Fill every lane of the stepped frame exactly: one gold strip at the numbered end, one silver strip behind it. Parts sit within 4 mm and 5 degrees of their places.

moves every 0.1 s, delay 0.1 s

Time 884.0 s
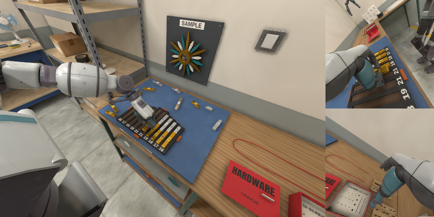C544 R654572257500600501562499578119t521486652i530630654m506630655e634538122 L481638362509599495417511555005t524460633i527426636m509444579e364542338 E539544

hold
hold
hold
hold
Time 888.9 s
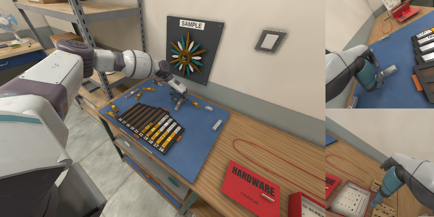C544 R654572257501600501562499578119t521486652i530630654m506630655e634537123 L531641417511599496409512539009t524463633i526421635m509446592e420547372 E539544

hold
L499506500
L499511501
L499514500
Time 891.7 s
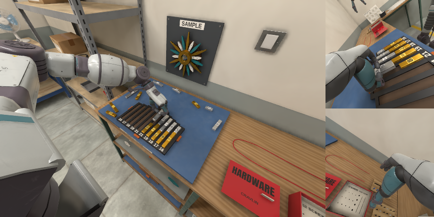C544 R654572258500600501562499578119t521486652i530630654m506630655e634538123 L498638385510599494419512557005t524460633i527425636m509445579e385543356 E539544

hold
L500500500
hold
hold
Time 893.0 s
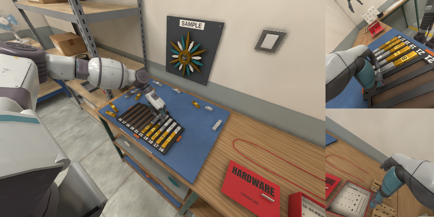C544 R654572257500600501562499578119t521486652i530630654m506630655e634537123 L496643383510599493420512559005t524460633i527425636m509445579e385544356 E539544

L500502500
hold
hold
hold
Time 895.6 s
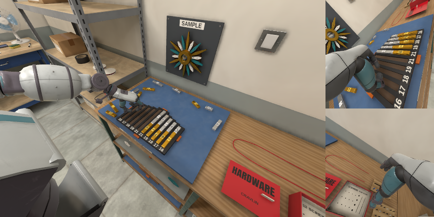C544 R654572257500600501562499578119t521486652i530630654m506630655e634538123 L457634388512599503403512478009t524462633i526421636m509445593e347541314 E539544

L464500505500479500500
L465500504500479501500e489487474
L464500504500479501500
L464500504501479500500
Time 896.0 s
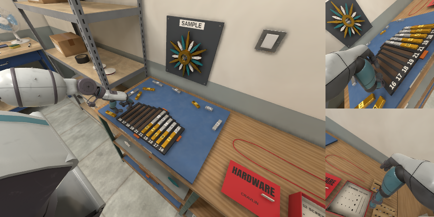C544 R654572257500600501562499578119t521486652i530630654m506630655e634538123 L442634390511599506414512451009t524462633i526421636m509445593e342536302 E539544

L464501504501479500500
L465501505500479500500e492493476
L467506505500479500500e493510477
L471512504500479500500e492524475
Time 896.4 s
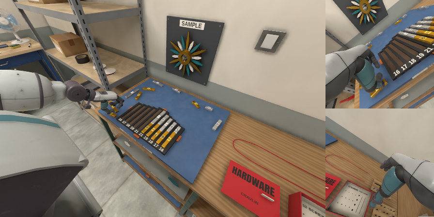C544 R654572257500600501562499578119t521486652i530630654m506630655e634538123 L428635392509599509432512428009t524462633i526421636m509445593e339531294 E539544

L479516503500482501500e494531480
L487515502500487501500
L495509501501493500500
hold
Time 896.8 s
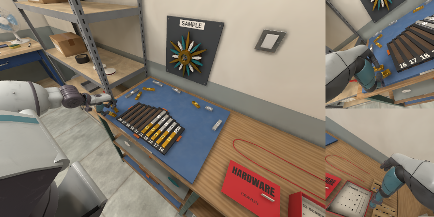C544 R654572257500600501562499578119t521486652i530630654m506630655e634538123 L419640393506599510451512414009t524462633i526421636m509445593e337540286 E539544

hold
L500500500
hold
hold
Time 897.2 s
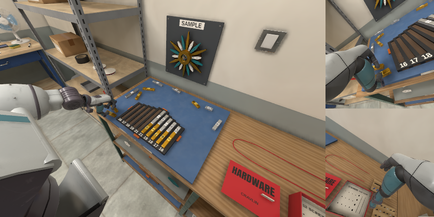C544 R654572257500600501562499578119t521486652i530630654m506630655e634538123 L418641393506599511453513413009t524462633i526421636m509445593e336543284 E539544

L500506499
L500511499
L500512499
L500510500t500499500i500502500
L500507500t501495500i501506500
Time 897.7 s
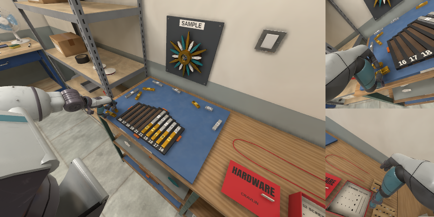C544 R654572257500600501562499578119t521486652i530630654m506630655e634538123 L418644393506599511453513413009t524462633i526421636m509445593e336544285 E539544

L500504500
Lt500496500i501506500
Lt500501500i500502499
Lt500499498i500504497m500500498
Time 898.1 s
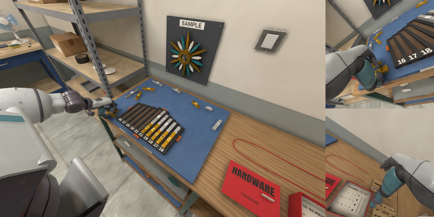C544 R654572257500600501562499578119t521486652i530630654m506630655e634538123 L418646393506599511453513413004t524460634i527425637m509445593e336545285 E539544

Lt501496497i501505496m500501496
Li501505497
L500496500m500500496
L501487500500502500500m500500496
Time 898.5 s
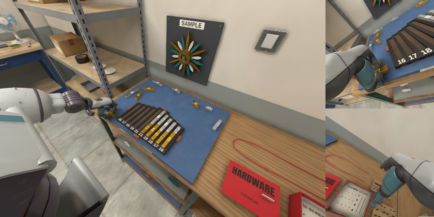C544 R654572257500600501562499578119t521486652i530630654m506630655e634538122 L418646393506599511453513413004t524461633i527426635m509446589e336545285 E539544

L504479498500506500500m500500496e500482501
L510476496500513501500m500500496e500474504
L516478493500518500500e503470511
L522483491500520500500m500500496e506468518
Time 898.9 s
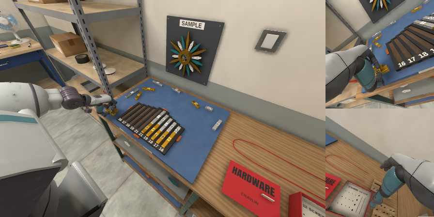C544 R654572257500600501562499578119t521486652i530630654m506630655e634537123 L420639392506599511446512417005t525461633i527426635m509446584e336538286 E539544

L524490490499521500500
L525496489499521500500m500499497
L525498489500521499500
L525500488500521499500
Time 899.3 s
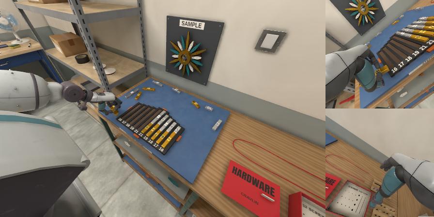C544 R654572257501600501562499578119t521486652i530630654m506630655e634537123 L429634388509599508424512436005t525461633i527426635m509445580e339529293 E539544

L525500488500522499500
L526500489499522500500
L526500490499521500500
L526500490500521500500
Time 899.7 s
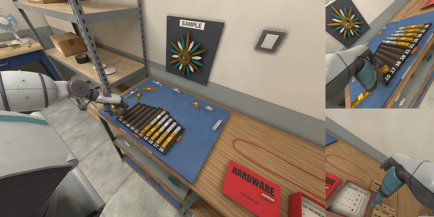C544 R654572257501600501562499578119t521486652i530630654m506630655e634538123 L439634383511599505409513461005t525461633i527426635m509445579e340536297 E539544

L525500489500521500500
L525500488500521500500
L525500489499521500500
L525500489499521500500
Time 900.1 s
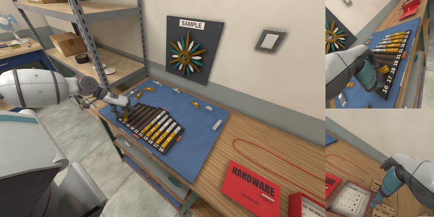C544 R654572257501600501562499578119t521486652i530630654m506630655e634537123 L449634379512599502401512488005t525461633i527426635m509445579e343540305 E539544

L525500489499521500500
L525500489500521500500
L526500489500521500500
L526500489499521500500
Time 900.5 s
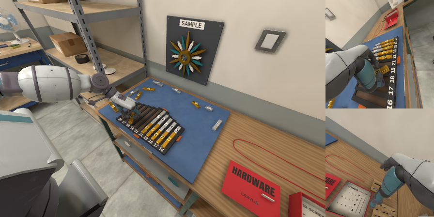C544 R654572257501600501562499578119t521486652i530630654m506630655e634537122 L459634374512599498402512518005t525461633i527426635m509445579e349542316 E539544

L524503490499521500500
L522507491500521500500
L518512492500519500500
L513513495499515500500
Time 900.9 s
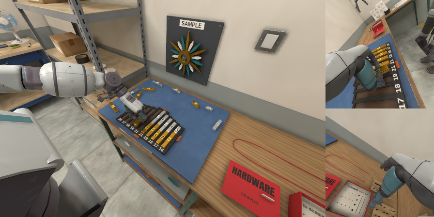C544 R654572257501600501562499578119t521486652i530630654m506630655e634537123 L469635370511599495412513545005t525461633i527426635m509445579e357542329 E539544

L506511497499509500500
L502506498
hold
hold
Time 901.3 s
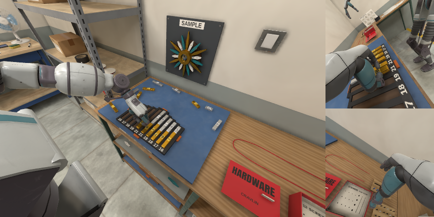C544 R654572257500600501562499578119t521486652i530630654m506630655e634537122 L472640368511599492420513558005t525461633i527426635m509445579e363542336 E539544

hold
hold
hold
hold
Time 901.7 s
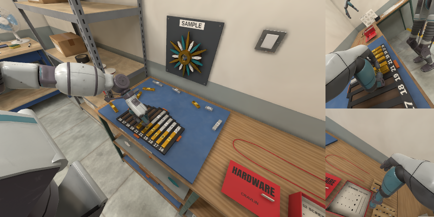C544 R654572257500600501562499578119t521486652i530630654m506630655e634538123 L472640368511599492419513558005t525461633i527426635m509445579e363542337 E539544

hold
L501504501500503500500
L502507501500505500500
L503508501
L502506500
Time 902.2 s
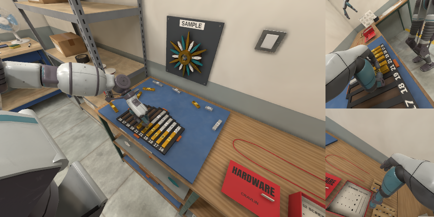C544 R654572257501600501562499578119t521486652i530630654m506630655e634537123 L473641368510599492421513560005t525461633i527426635m509445579e365542338 E539544

L500505500
L499505500
hold
L500502500
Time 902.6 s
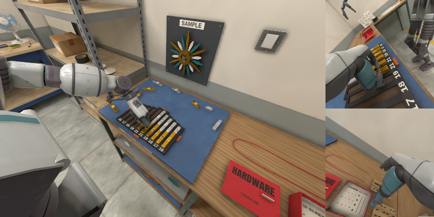C544 R654572257500600501562499578119t521486652i530630654m506630655e634537123 L473643368510599492422513561005t525461633i527426635m509445579e366543339 E539544

hold
hold
hold
Lt500494497i501505498m500499499
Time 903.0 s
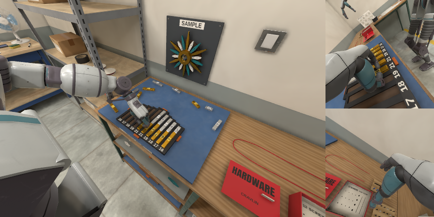C544 R654572257500600501562499578119t521486652i530630654m506630655e634538122 L473644368510599492422513561005t525461633i527426635m509445579e366543340 E539544

hold
hold
L500501500t500497499i500503499
Lt500501500i500500499m500501501
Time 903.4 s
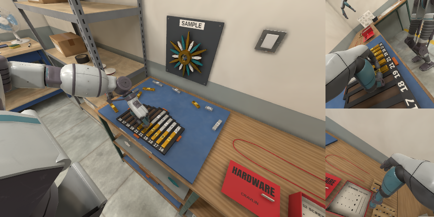C544 R654572257500600501562499578119t521486652i530630654m506630655e634538123 L473644368510599492422513561005t524460633i527425636m509444578e366543340 E539544

L500499500
L500497500t500501500i500499500
L500489500501499500500t500502500i500498500
L499482501501497500500i499496500m500501504
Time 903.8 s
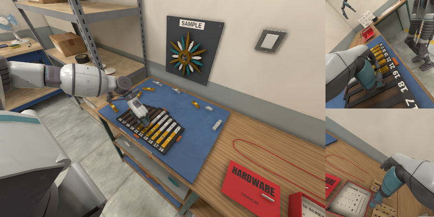C544 R654572257500600501562499578119t521486652i530630654m506630655e634538122 L473643368510599492422513561006t524461633i527425635m509445579e366543339 E539544

L498477505500491500500t500501500m500500507
L496479509500485501500m500500507
L494486514500481501500m500500508
L493494517500480500500m500501506e487501482
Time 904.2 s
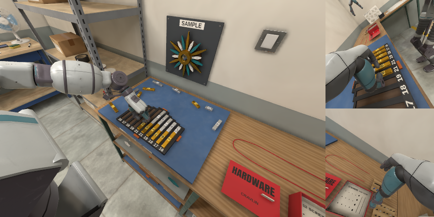C544 R654572257500600501562499578119t521486652i530630654m506630655e634538123 L472635371510599494414512549009t524463633i526421635m509445587e361542334 E539544

L493500519500479500500m500500505e488502483
L493501519501479500500e489502484
L493499519501479501500e490500485
L492500518500479501500e490499487
